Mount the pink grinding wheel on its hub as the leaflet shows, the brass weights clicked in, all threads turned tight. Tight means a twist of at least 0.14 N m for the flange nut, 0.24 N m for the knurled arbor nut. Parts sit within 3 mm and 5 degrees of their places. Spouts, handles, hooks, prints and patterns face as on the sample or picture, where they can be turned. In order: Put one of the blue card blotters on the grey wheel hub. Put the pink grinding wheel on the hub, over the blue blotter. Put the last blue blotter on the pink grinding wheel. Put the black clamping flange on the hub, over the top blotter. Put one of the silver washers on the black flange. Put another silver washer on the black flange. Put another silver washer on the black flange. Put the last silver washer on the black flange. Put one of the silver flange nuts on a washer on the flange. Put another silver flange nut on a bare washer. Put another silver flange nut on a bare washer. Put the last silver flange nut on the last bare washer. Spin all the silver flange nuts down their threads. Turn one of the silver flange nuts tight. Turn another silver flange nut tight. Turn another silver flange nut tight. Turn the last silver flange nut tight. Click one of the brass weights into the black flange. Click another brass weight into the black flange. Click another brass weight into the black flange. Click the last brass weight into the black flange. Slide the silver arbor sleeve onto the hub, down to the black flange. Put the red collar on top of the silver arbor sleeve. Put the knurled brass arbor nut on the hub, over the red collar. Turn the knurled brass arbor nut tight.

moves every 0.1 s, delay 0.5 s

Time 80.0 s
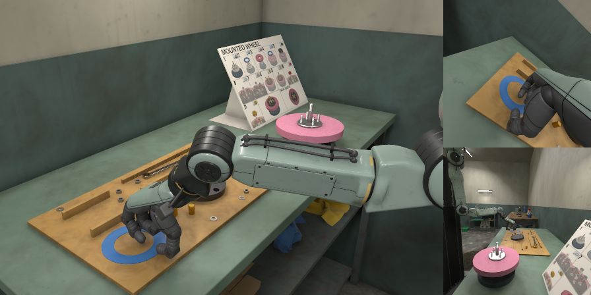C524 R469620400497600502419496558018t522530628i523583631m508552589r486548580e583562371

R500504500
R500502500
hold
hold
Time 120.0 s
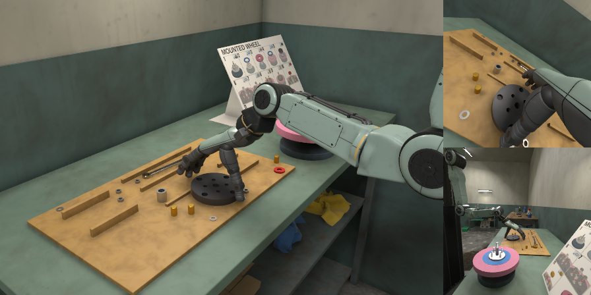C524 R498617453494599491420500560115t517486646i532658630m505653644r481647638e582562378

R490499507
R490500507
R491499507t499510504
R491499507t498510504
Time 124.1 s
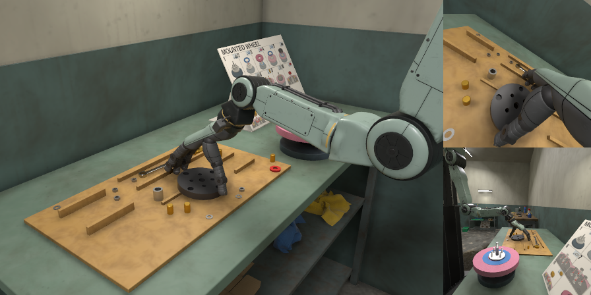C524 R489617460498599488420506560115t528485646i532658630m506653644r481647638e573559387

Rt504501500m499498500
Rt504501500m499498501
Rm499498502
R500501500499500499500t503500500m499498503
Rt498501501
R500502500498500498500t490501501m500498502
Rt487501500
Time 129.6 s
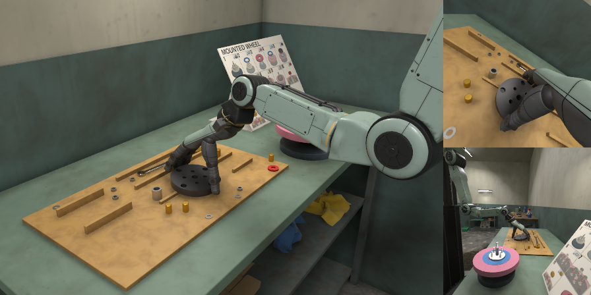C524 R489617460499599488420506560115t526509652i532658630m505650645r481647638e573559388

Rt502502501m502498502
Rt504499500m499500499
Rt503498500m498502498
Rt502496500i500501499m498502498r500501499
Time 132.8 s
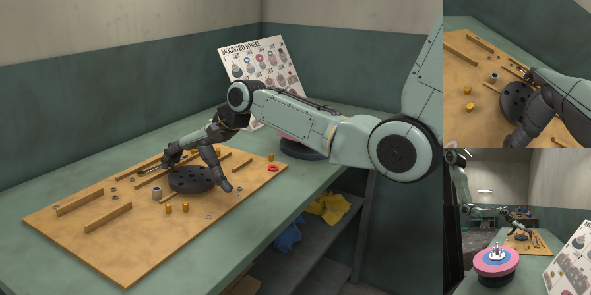C524 R485617459495599490422502563115t519456626i527655626m505656627r484657622e574560386

hold
hold
R501499501
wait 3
Rt507508511i504494507m500495508r497495507
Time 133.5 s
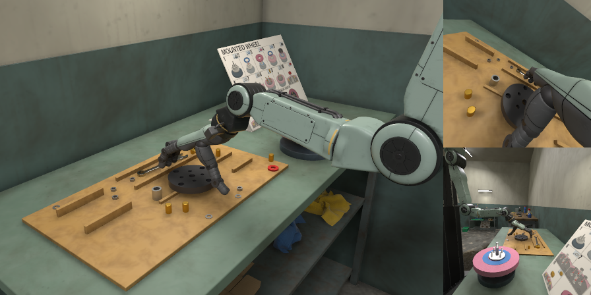C524 R484617458492599493423498564115t519456626i527655626m505656627r484657622e574560385

Rt508519517
Rt504528519i503494507m500495508r498495507
Rt495526512i500495505m500494507r500494507
Rt494518506i500498503m500494507r500494507
Rt496509503i500500501m500494507r500494506
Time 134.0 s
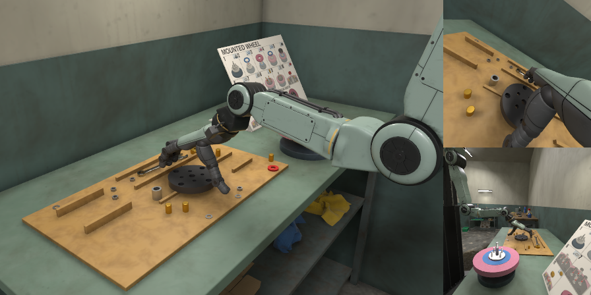C524 R484617458492599493423498564115t519457626i528655626m505656627r484657622e574560385

Ri500503499m500493506r501495505
Ri500504499m500497505r501498503
Ri500504499m500500503r500500502
Ri500504498m500503501
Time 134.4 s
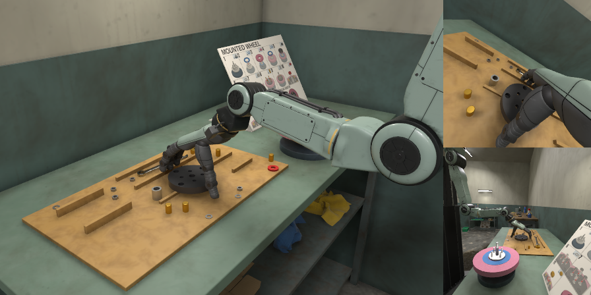C524 R484617458492599493423498564115t522486647i531648635m505649638r481650632e574560385

Ri501506496m500505499
Rm500504499
Rt500506500m500488503r501490504
Rt498513500m500480506r502482507
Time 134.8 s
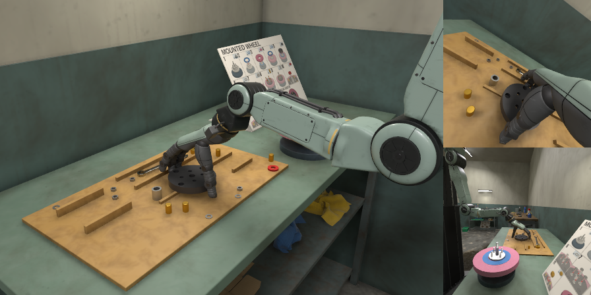C524 R484617458492599493423498564115t520492649i531652634m505643645r482645638e574560385

Rt497526503m500480506r501481507
Rt497535503m500494501r498481505
R501501499t504538503m500483503r494480504
Rt504538502m500479504r492479504
Rt499538500m501478504r493479504
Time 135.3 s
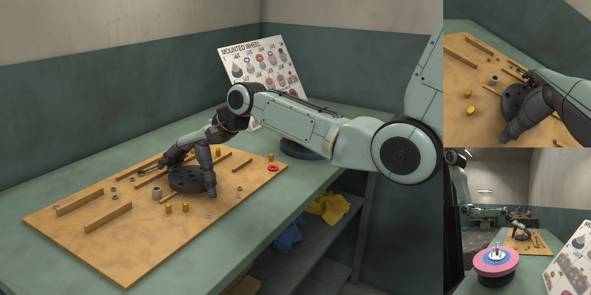C524 R484617458492599493423498564115t520493649i532658630m505645646r482643640e574560385

Rt491540499r496479504
Rt483542497r501482503
Rt477542495r504484503
Rt475543494
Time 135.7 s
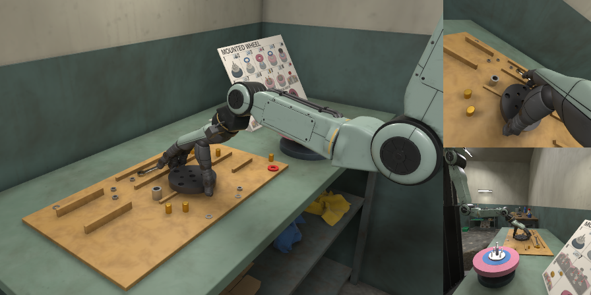C524 R484616458492599493423498563115t519505651i532658630m504637649r479632644e574560385

hold
hold
R501500502
R501499502
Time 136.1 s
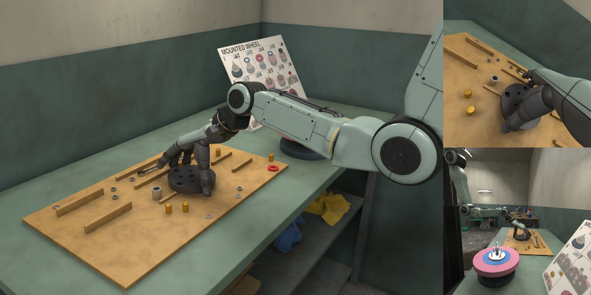C524 R484616458492599493423498563115t521507652i532658630m501637648r467626645e574560385

R501497501
R500495501
R500492501
R500489501
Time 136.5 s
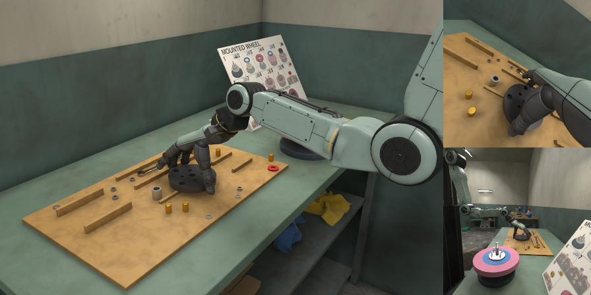C524 R483616458492599492423499564115t505507650i532658630m503639648r468631643e574560385

R500488501
R500487500
R500484500502500500500
R500484500
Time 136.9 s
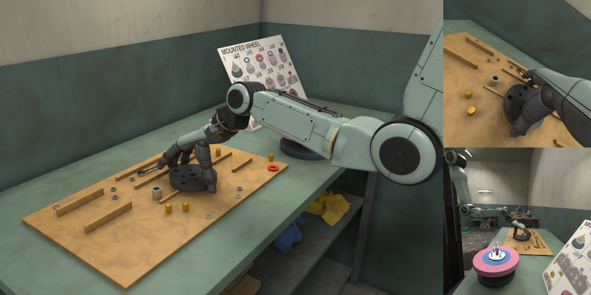C524 R484616458492599492423499564115t502507649i532658630m503639648r468633643e574560385

R500488500
R500491500
hold
hold
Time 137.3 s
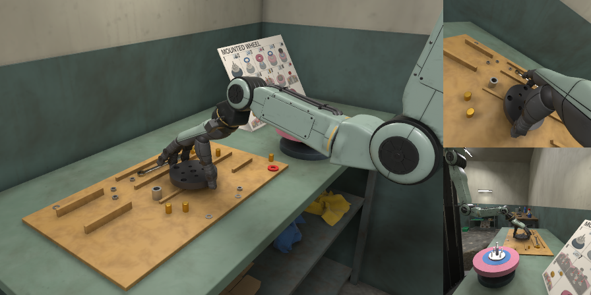C524 R484614458492599491423499564115t501508649i532658630m503639648r468633643e574560385

hold
hold
hold
R501496500502500500500
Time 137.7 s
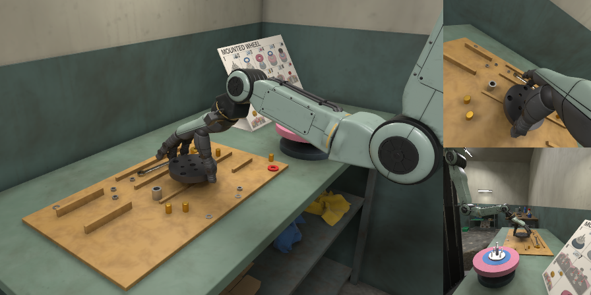C524 R484610458492599492423499564115t501508649i532658630m503639648r468633643e574560385

hold
R501493499
R501490500
R503486502
R506482504
R511478507501501500500
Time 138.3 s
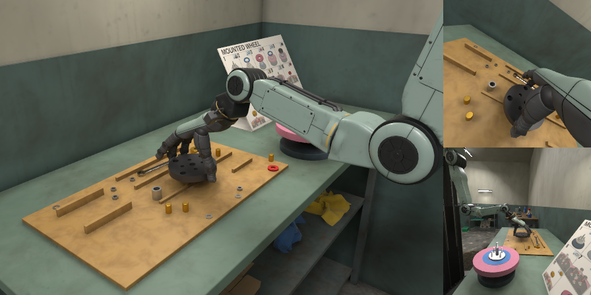C524 R484609458492599493423499564115t501508649i532658630m503639648r468633643e574560385

R516477510
R523478515501502501500
R528480520501502501500
R535482524500503500500
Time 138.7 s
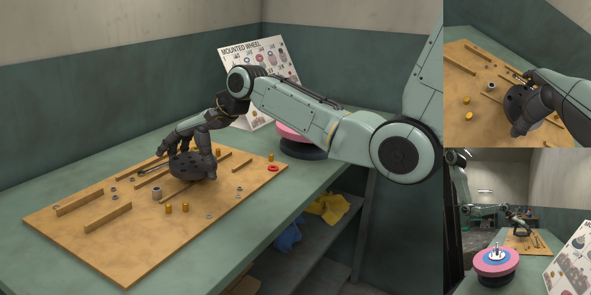C524 R484607459492599493423499564115t501508649i532658630m503639648r468633643e574560385

R539482527500503500500
R541484529501503500500
R541485529501503500500
R542485529501503499500
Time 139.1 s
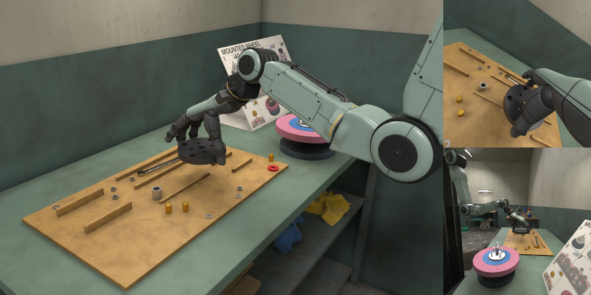C524 R491599463491599493424498565115t501508649i532658630m503639648r468633643e575560386

R542485529501503499500
R542484530501503500500
R542485529501503500500
R542484529501503500500
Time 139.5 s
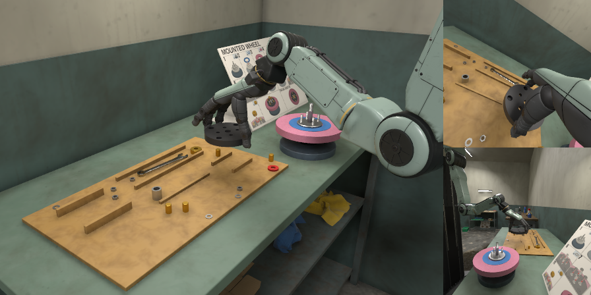C524 R505593474490599492427498568115t501508649i532658630m503639648r468633643e578560390

R542485529500504500500
R541485529501504499500
R540485528501503499500
R536486525501503500500
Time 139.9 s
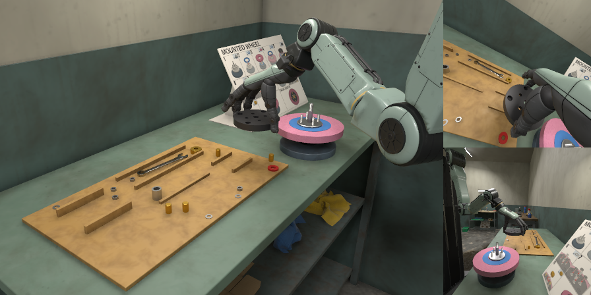C524 R526588489489599492430498572115t501508649i532658630m503639648r468633643e581558396

R532488522
R528491518501502499500
R524491516
R519494513502502500500
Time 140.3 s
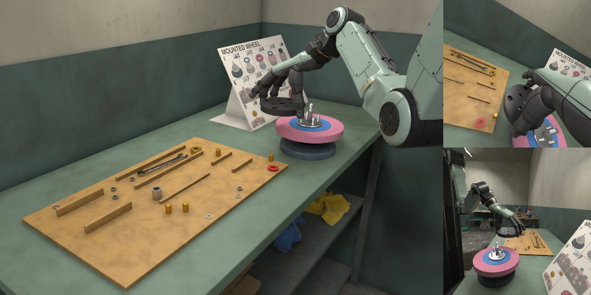C524 R542583500488599492434498575115t501508649i532658630m503640648r468633643e584555406

R514496510
R509498505
R505498502
hold
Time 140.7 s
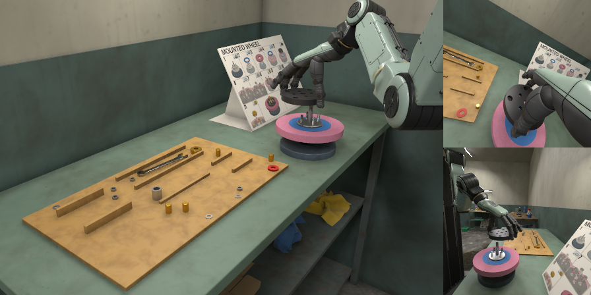C524 R558579512487599491436499577115t501508649i532658630m503640648r468633643e589551415

hold
R500496499501500499500
hold
hold
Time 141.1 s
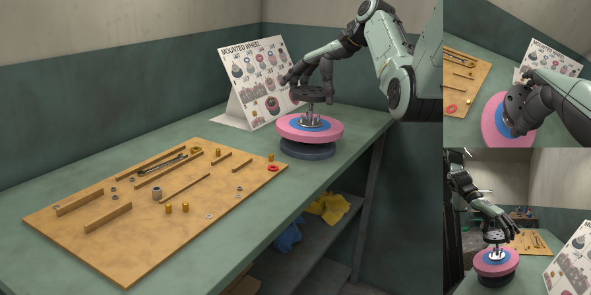C524 R566579517487599492438498579115t501508649i532658630m503640648r468633643e591550419

hold
hold
hold
hold
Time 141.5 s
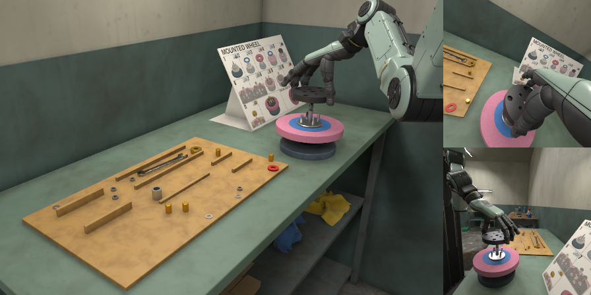C524 R566580517487599492438499579115t501508649i532658630m503640648r468633643e591549419

R500495498
R500494498
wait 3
R500498499
R500500499501501500500
R500503498
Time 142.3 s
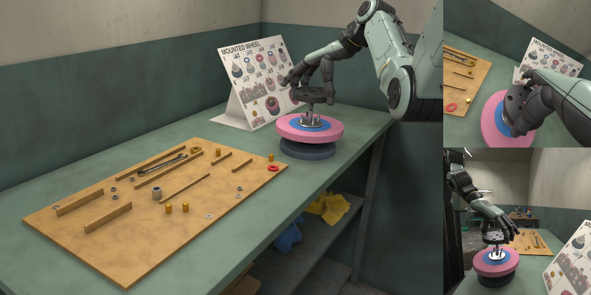C524 R566580517488599492438499579115t501508649i532658630m503640648r468633643e591550419

R500504498
R500504498
R500503499
R500502500
R501500500
